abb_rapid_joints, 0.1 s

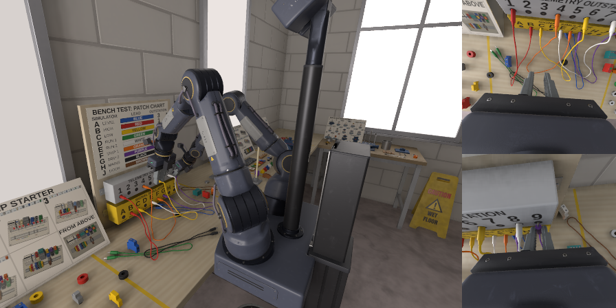R joints -26 54 -32 93 -23 -2 31, 652 -165 171, 65 0 -76, -1 -100 0, 11. L joints -40 37 -25 97 -13 42 27, 518 77 262, 26 0 -96, 0 -100 0, 21. Torso joints 583. Base. Camera -167 678 679, 47 -82 -32, -86 -51 4
T_ROB_R: MoveAbsJ [-25.6,53.7,-31.8,93.5,-23.3,-1.5,30.7], vmax, fine, tool0;
T_ROB_R: g_MoveTo 11.0;
T_ROB_L: MoveAbsJ [-40.0,36.8,-25.3,96.5,-13.1,41.9,26.6], vmax, fine, tool0;
T_ROB_L: g_MoveTo 20.6;
Set_torso [582.9];
Set_base [0.0,0.0,0.0];

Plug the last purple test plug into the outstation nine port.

T_ROB_R: MoveAbsJ [-25.7,53.7,-31.8,93.5,-23.2,-1.5,30.7], vmax, fine, tool0;
T_ROB_R: g_MoveTo 26.0;
